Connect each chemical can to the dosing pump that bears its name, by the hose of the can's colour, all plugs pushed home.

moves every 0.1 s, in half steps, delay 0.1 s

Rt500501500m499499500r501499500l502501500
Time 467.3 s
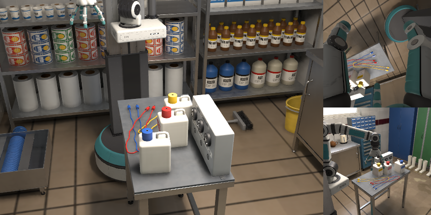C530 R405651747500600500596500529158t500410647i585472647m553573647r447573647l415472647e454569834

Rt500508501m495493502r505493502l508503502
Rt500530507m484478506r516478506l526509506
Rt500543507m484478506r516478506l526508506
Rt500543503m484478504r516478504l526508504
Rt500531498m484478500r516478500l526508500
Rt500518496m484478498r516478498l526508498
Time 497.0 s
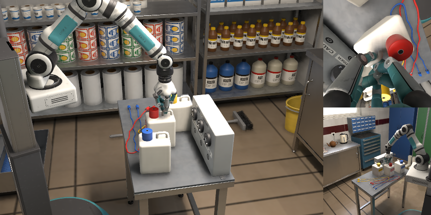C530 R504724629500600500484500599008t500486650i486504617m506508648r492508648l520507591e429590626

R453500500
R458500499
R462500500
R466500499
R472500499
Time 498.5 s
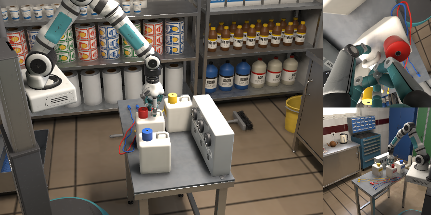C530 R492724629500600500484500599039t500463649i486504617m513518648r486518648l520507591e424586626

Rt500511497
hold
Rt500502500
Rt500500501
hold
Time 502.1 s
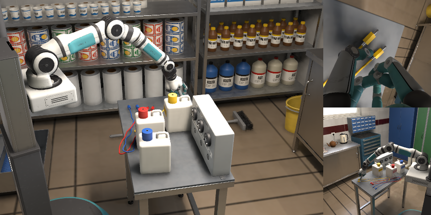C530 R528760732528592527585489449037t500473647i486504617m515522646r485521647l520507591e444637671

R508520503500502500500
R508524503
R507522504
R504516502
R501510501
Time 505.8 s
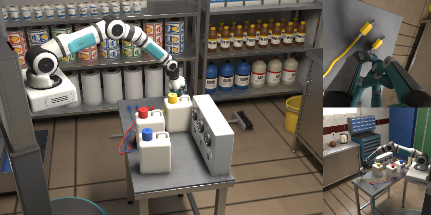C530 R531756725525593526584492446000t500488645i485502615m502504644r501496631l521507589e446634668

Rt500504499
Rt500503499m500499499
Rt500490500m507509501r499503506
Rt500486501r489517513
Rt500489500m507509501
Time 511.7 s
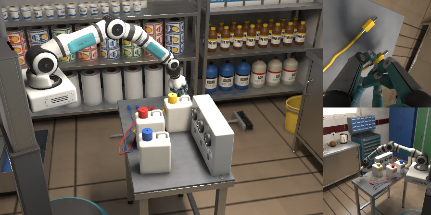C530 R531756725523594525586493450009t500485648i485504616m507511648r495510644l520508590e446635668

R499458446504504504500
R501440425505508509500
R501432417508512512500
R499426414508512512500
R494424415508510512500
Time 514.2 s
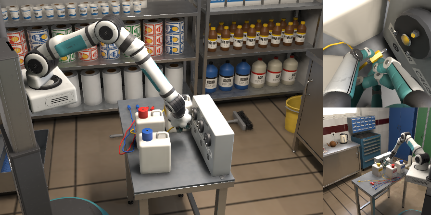C530 R528751628522582553526548416008t500477649i485504616m507504645r496503640l520508590e451622608

R508518509
hold
hold
hold
hold
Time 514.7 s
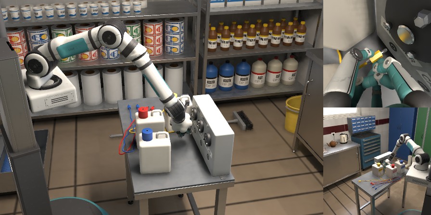C530 R530755629524582552522548415008t500477649i485504616m507504645r496503640l520508590e452624609

R499498501
R498498504
hold
R497498503
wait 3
R504502496501498499500
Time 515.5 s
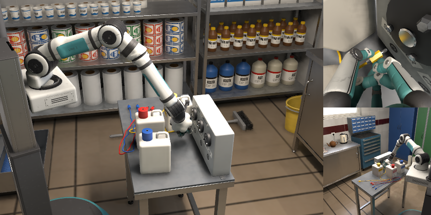C530 R530755630524582552522548415008t500477649i485504616m507504645r496503640l520508590e452624609

R512504492500496497500
R514504492500494497500
R514500498
R513500499
R513498502499498499500
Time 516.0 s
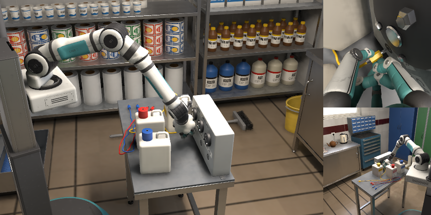C530 R534756628524581553526548416008t500477649i485504616m507504645r496503640l520508590e454628608

R511498503
R511496503
R511496503
R514496503i496503494
R514496503i495505491
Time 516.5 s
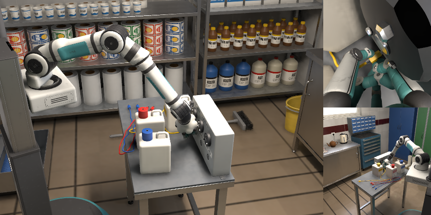C530 R536756629524581553527547416008t500476649i485504616m506503645r495502640l520508590e455630608

R511496503500500500500i493506488
R504496502i492506486
R500496500i492505484
R499496499i496502494
hold
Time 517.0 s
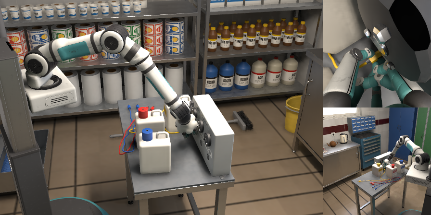C530 R537756629526580553526548416008t500477649i484506614m507504645r496503640l520509589e455629608

R500496500
hold
Rt500499497i499500498m503509501r496505502
Rt500484496m504511501r494509500
Rt500483497m504511501
Rt500482497i497501494m506511501r494509500
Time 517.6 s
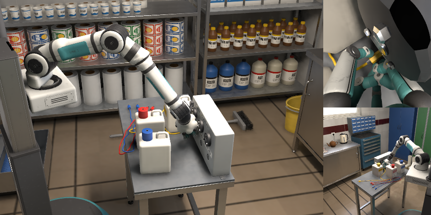C530 R537756629525581553526547416025t500466646i485504616m509512645r492509640l520508589e454629608

Rt500494500i495503491m507510500r491512503
Rt500501501i494503488m507509499r492511504
Rt500504502i493504487m509507499
Ri492505485m513508501
Ri491505484m519510504
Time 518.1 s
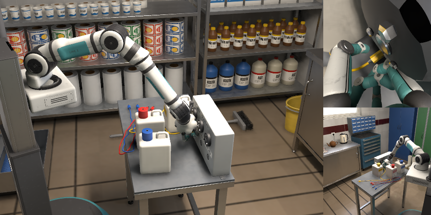C530 R536756629525581553525548416042t500462647i484505613m510519642r483521643l520508589e454629608

Rt500501500i491505484m525513507
Ri495502493m524509506
Ri498500498m523506505
Ri499500499m521503504l500498505
Rt500508500i499500498m513503503r502500503
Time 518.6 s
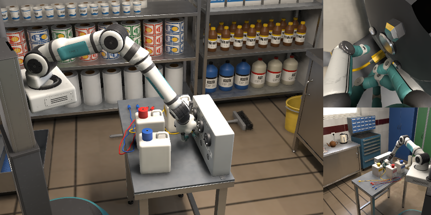C530 R535756629524581553525548416046t500463647i484505615m516522647r483522643l520508589e454629609

Rt500511500m511501502
Ri498501497m511501502
Rm512501502
Rm514502502
Rm515503501
Rm516504500
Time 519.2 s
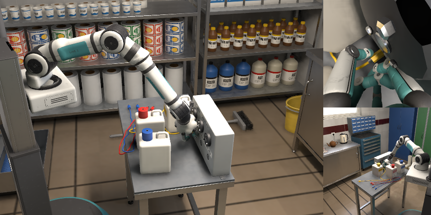C530 R536756629524581553525548416036t500473647i485504616m514520647r484522646l521508590e455629608

Rm518505500
Rm519506500
Rm519506502
Rm519507503
Rm519507505
Rm517505505
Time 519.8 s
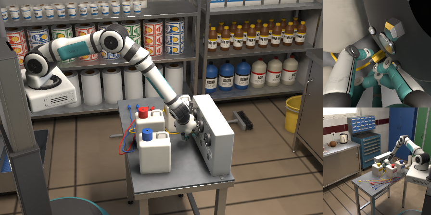C530 R535756629524581553525548416037t500473647i485504616m516521645r484522646l521508590e454629609

R511494498500496497500m516503504
R506492500502494487500m516502504
R500492503504492477500
R497490506504492472500m515501502
R494490505504492472500m514498499
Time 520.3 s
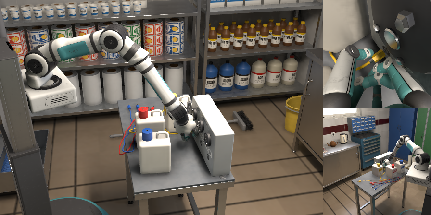C530 R535756629531577555531547417039t500473647i485504616m517524649r484522646l521508590e454627607

R493490504504494472500m511496496
R493492504504494475500m508498496
R494494503503496483500m502500496
Rm495503498
R500496500500498497500m488505500
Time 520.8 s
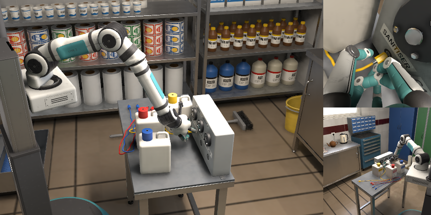C530 R534755630543569559543542420039t500473647i485504616m523519645r484522646l521508590e453626606

Rm483506502
R494498500m494502503
R490500501500502500500m502498502
R486500502m506496501
R489500502
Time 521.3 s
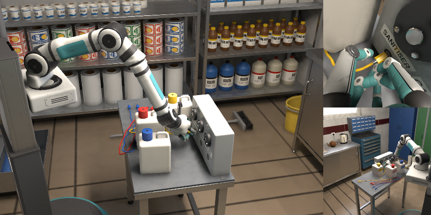C530 R533755630543568559543542420037t500473647i485504616m512523647r484522646l521508590e453626606

R494498500m502499500
hold
hold
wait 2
Rt500519499r507491500
Rr513482488
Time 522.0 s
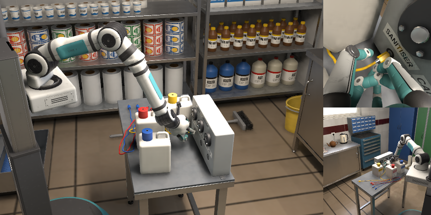C530 R532755630543568559543542420037t500473647i485504616m515521647r484522646l521508590e453625606

Rt500519498r513482488
Rr513482486
Rt500506498r510485487
Rt500507496r509487488
Rt500505497r510487488
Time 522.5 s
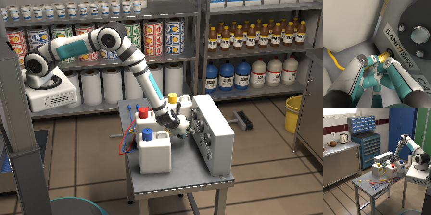C530 R532755631543568559543542420009t500492647i485504616m515521647r498502635l521508590e453625606

Rt500505497r510488488
Rt500505497
Rr508490489
hold
Rt500505497
R499498501
R503498503
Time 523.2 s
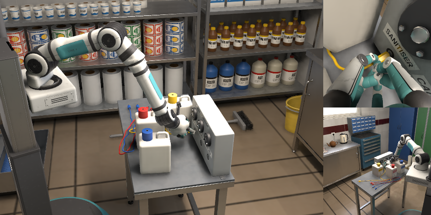C530 R532755631543568559543542420011t500490647i485503616m515521647r503497632l521507590e453626606

R508498503
R513498505
R516498502t500507496
R517500501t500514490
R514500498t500517488
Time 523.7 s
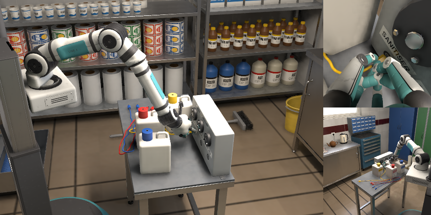C530 R535755631543568559543542420010t500490647i484503615m514521646r503497632l521507590e453627606

R516500499t500519486m504502501
R516500499t500521485m510505503
R514502498t500523482m516508504
R510502496t500524482m522510505
R497500497m527511506
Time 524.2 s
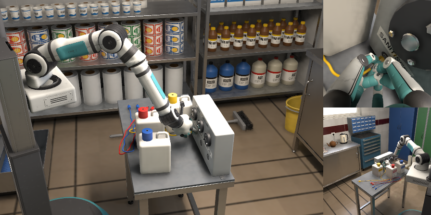C530 R536755631544568559542542420006t500493645i485504615m509519645r505498631l521507590e454628607

R485498495t500524482m530510505
R486498494t500523483m531510504
Rt500521485m524507502
Rt500518487m513504501
Rt500514489m504503500
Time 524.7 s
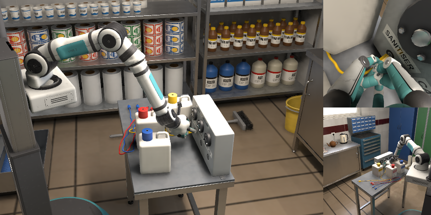C530 R533755631543568559542543420015t500497644i485504615m527524649r507500631l521508590e453626606

Rt500501500m497501499r494499506
Rt500481503m491500498r484512512
Rt500480504
Rt500479503m494500499r486512509
Rt500479502m497500499r487514509
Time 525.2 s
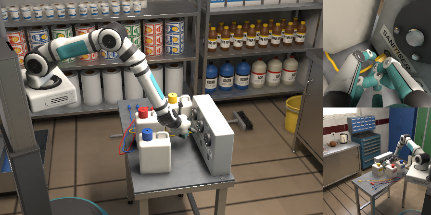C530 R534755631544568559543542420022t500477648i485504616m518523647r498503637l521508590e453626606

Rt500488502m497500500r485517511
Rt500495501m498500499r485518511
Rt500501501m499500500r486519511
Rt500502500r487520510
R497506503r488521510
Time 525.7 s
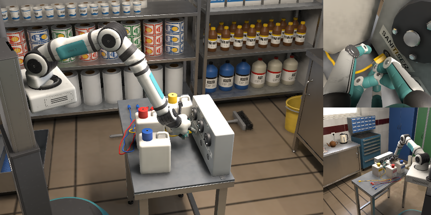C530 R534754631544568559543542420032t500467650i485504616m516523646r493507640l521508590e453626606

Rr489522510
Rr489522510
hold
Rt500506497m501499501r493513503
Rm500498500r494509499
Rt500505497r493509499
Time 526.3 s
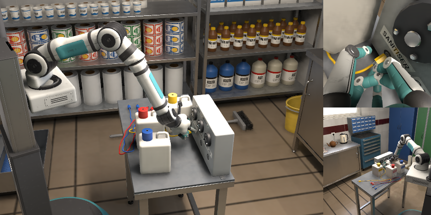C530 R534754631544568559543542420034t500470649i485504616m516523647r491515641l521508590e453626606

Rr492509501
Rr495505505
Rr498501505
Rr500498504
Rr501498502
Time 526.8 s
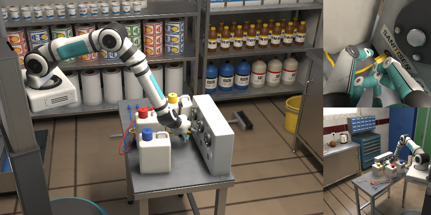C530 R534755631543568559543542420039t500473647i485504616m516522647r484523645l521508590e453627606

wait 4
R497498500
hold
hold
R489500500500502500500
R482500501499502501500
R487500501
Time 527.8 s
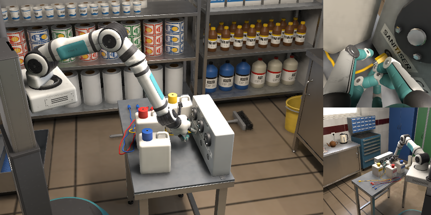C530 R533755631544568559542542420038t500473647i485504616m516522647r484522646l521508590e453626606

R496498501500500500500
R497500500
R497498500
Rt500510500r506491501
Rt500518500r509488498
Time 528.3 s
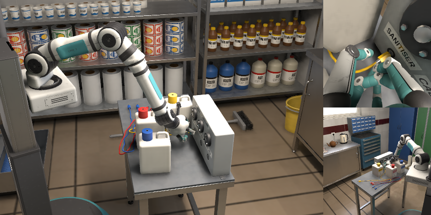C530 R532756631544569558542542419037t500474647i485504616m516522647r484522646l521508590e453625606

Rt500519498r513482488
Rt500514497r513482487
Rr513483485
Rt500510496r512484484
Rt500516493r511484484
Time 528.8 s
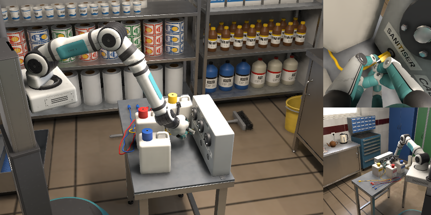C530 R532756631543569558542542419014t500489647i485504616m516522647r495506640l521508590e453625606

Rt500521489
Rt500527481
Rt500526482
Rt500523484
hold
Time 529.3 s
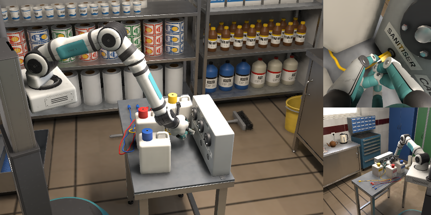C530 R531756631543569558542542419014t500493648i485504616m516522647r496509640l521508590e453625606

hold
R507496502
R514494503
R518494502
R524496502
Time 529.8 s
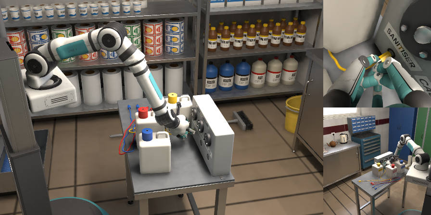C530 R532756631543569558542542420014t500493648i485504616m516522647r495509641l521508590e453626606

R527496502
R528496501
R530498500t500504495
R528502501t500502496
R527502499t500502496
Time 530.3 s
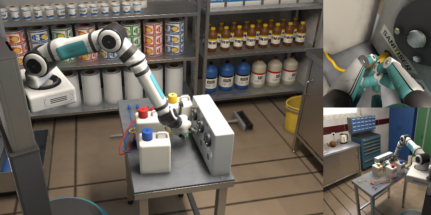C530 R534755631542569559542542420015t500491648i485504616m516522647r492506640l521508590e453628606

R520500501t500511492
R506496503t500520487m503504502
R490494504t500530480m505506503
R489494502t500515494m502502501
Rt500525484
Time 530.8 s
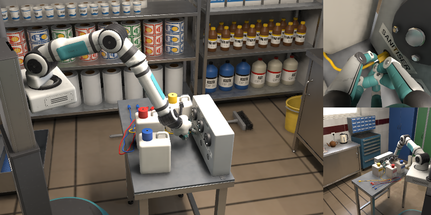C530 R534756631543569558542542420016t500489647i485504616m517523648r495506639l521508590e453627606

Rt500525483
R497496500t500525483m499498499
Rt500525483
Rt500524484
Rt500496499r493509500
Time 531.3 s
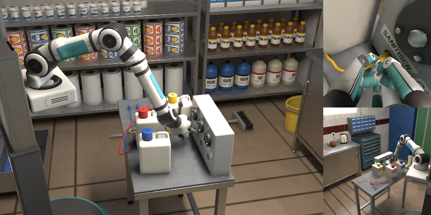C530 R534755631543569558542542419014t500492647i485504616m516522647r495508640l521508590e453626606

Rt500479503
Rr492508499
Rt500480502r490511502
Rt500488499r494508505
Rt500499497r497504505
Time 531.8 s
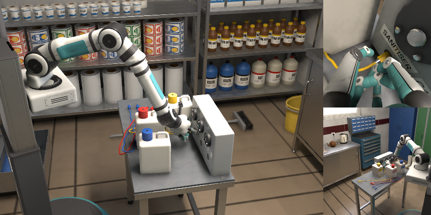C530 R534755631544569558542542419037t500471649i485504616m516521647r486519640l521508590e453626606

Rt500507495r501500504
Rt500509496r501499503
hold
Rt500501500
Rt500499501r500500501
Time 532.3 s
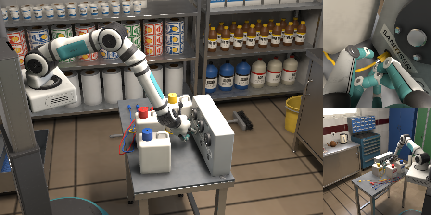C530 R534755631543569558542542419035t500476644i485504616m516521647r484522646l521508590e453626606

Rt500498502
Rt500498502
R492488494
R482474481497498497500
R473452468493492496500
R465430456486484494500
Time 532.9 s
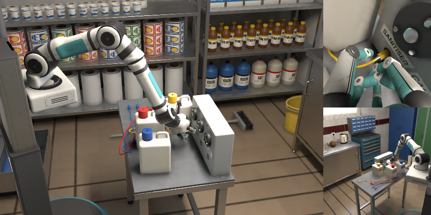C530 R531750627543569558545539420037t500474647i485504616m516521647r484522647l521508590e450621605

R460414455480480491500
R456406462475478488500
R454404486472476485500
R456406520472476482500
R459422555475482482500
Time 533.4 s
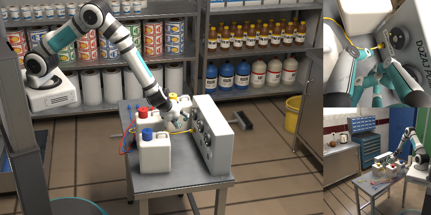C530 R520726621542576550563515424037t500474647i485504616m516521647r484522647l521508590e434597607

R463444584479488487500
R461464599485494490500
R456480602486498491500
R443496594485498495500
R428506584482494498500
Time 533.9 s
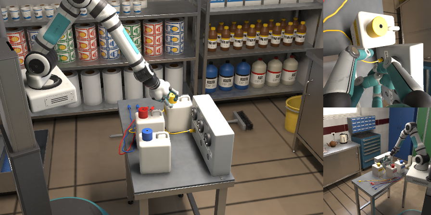C530 R508718646547579539568496427037t500474647i485504616m516521647r484522647l521508590e422584623

R428520578482492501500
R438538580489492505500
R451552582494494508500
R458558584497496511500
R461558584500496511500
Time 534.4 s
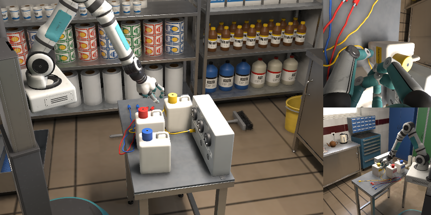C530 R494728665542585533572491432037t500474647i485504616m516521647r484522647l521508590e420584633

R459560582498494510500
R459560582497492508500
R462560582494490505500
R468556585490486504500
R473552591489484502500
